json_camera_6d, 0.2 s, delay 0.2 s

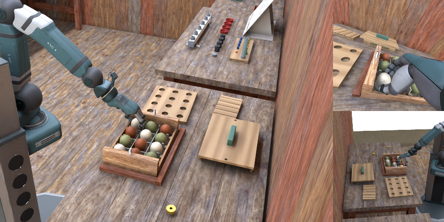R -117 39 1418, 23 66 71, 81 28 -51, 39, tips 15 19 125, 21 72 126, 4 73 125. Base. Camera 858, 6 -84 -54
{"arm": {"position": [-0.117, 0.039, 1.418], "rotation": [0.538, -0.697, 0.474, 0.811, 0.277, -0.514], "gripper": 0.039, "thumb": [0.015, 0.019, 0.125], "index": [0.021, 0.072, 0.126], "middle": [0.004, 0.073, 0.125]}, "base": [0.000, 0.000, 0.000]}

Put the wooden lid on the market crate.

{"arm": {"position": [-0.116, 0.017, 1.404], "rotation": [0.538, -0.698, 0.473, 0.812, 0.278, -0.513], "gripper": 0.039, "thumb": [0.015, 0.020, 0.125], "index": [0.021, 0.075, 0.126], "middle": [0.004, 0.073, 0.125]}, "base": [0.000, 0.000, 0.000]}
